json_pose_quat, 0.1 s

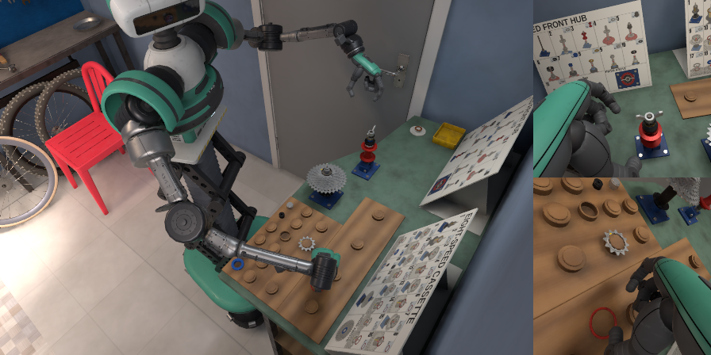R 480 -326 42, 0 -7 -100, -12 99 -7, 31, tips 16 16 108, 16 79 109, 6 44 74, -10 40 66, -22 39 60. L 525 214 271, -8 -42 -90, -98 19 -1, 40, tips 15 -9 117, 15 -85 118, 6 -43 75, -9 -40 66, -21 -39 60. Base. Camera 567 -792 995, -26 62 -74, 95 28 -10
{"right": {"position": [0.480, -0.326, 0.042], "rotation": [0.001, 0.062, -0.997, 0.034], "gripper": 0.031, "thumb": [0.016, 0.016, 0.108], "index": [0.016, 0.079, 0.109], "middle": [0.006, 0.044, 0.074], "ring": [-0.010, 0.040, 0.066], "little": [-0.022, 0.039, 0.060]}, "left": {"position": [0.525, 0.214, 0.271], "rotation": [0.168, 0.618, -0.755, 0.142], "gripper": 0.040, "thumb": [0.015, -0.009, 0.117], "index": [0.015, -0.085, 0.118], "middle": [0.006, -0.043, 0.075], "ring": [-0.009, -0.040, 0.066], "little": [-0.021, -0.039, 0.060]}, "base": [0.000, 0.000, 0.000]}

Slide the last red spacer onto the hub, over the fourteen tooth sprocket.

{"right": {"position": [0.480, -0.325, 0.048], "rotation": [0.001, 0.062, -0.998, 0.005], "gripper": 0.032, "thumb": [0.015, 0.014, 0.108], "index": [0.016, 0.079, 0.108], "middle": [0.006, 0.043, 0.073], "little": [-0.021, 0.039, 0.060]}, "left": {"thumb": [0.016, -0.009, 0.117], "index": [0.015, -0.084, 0.118], "ring": [-0.009, -0.040, 0.065]}}
